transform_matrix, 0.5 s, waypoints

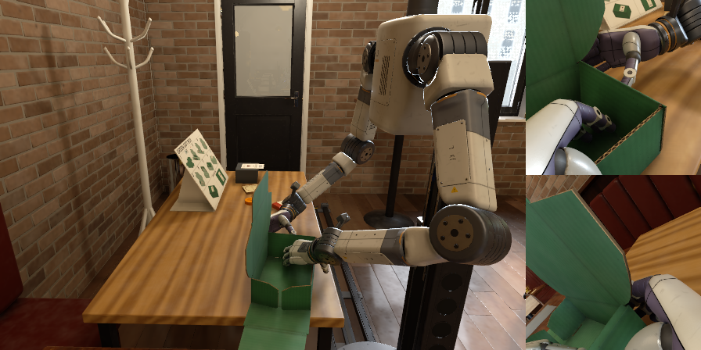R 389 -22 869, -20 95 -23, 97 22 7, 87, tips 16 -5 124, 21 97 126, 4 98 125, -13 97 122, -28 98 106. L 299 43 824, -22 -46 -86, -83 56 -9, 95, tips 15 8 123, 20 -96 126, 4 -106 125, -16 -102 122, -29 -104 102. Base. Camera 416 941 1413, 2 -94 -33, -100 -2 0
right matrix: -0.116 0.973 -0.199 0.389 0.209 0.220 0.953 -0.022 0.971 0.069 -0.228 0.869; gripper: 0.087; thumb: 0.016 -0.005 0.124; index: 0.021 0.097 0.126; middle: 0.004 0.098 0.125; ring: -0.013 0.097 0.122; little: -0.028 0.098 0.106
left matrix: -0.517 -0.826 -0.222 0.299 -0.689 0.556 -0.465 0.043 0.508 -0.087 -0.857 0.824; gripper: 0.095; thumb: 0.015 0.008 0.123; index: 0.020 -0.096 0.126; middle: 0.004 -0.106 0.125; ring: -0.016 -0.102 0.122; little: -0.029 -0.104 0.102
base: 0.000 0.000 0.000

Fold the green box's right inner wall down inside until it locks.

right matrix: -0.115 0.974 -0.196 0.390 0.206 0.217 0.954 -0.019 0.972 0.070 -0.226 0.868; gripper: 0.072; thumb: 0.015 0.000 0.125; index: 0.022 0.095 0.126; middle: 0.004 0.097 0.125; ring: -0.013 0.098 0.122
left matrix: -0.497 -0.818 -0.289 0.292 -0.687 0.575 -0.444 0.038 0.529 -0.022 -0.848 0.813; gripper: 0.094; thumb: 0.016 0.008 0.123; index: 0.022 -0.095 0.127; middle: 0.004 -0.107 0.125; ring: -0.017 -0.095 0.125; little: -0.028 -0.105 0.102
